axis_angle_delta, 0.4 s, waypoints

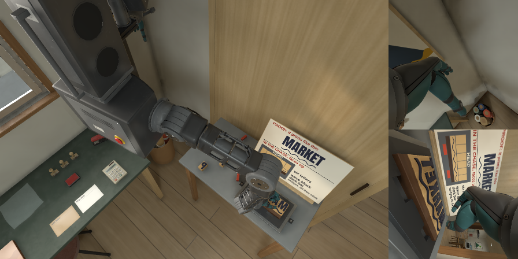R 145 -681 81, 9 -75 -66, 99 0 14, 17, tips 15 24 124, 15 69 125, 6 43 74, -10 40 66. L 496 301 526, 1 -1 -100, -49 -87 0, 96, tips 15 12 123, 21 -106 124, 4 -106 125, -13 -107 122. Base. Camera -300 -553 1300, 44 32 -84, 50 -86 -6

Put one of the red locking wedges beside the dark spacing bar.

right position: 10.3 13.5 0.8; rotation: -0.06 0.26 0.96 29.5; gripper: 1.5; thumb: 0.0 0.0 0.0; index: 0.0 0.0 0.0; middle: 0.0 0.0 0.0; ring: 0.0 0.0 -0.1
left position: 0.0 0.0 0.0
base: 0.0 0.0 0.0
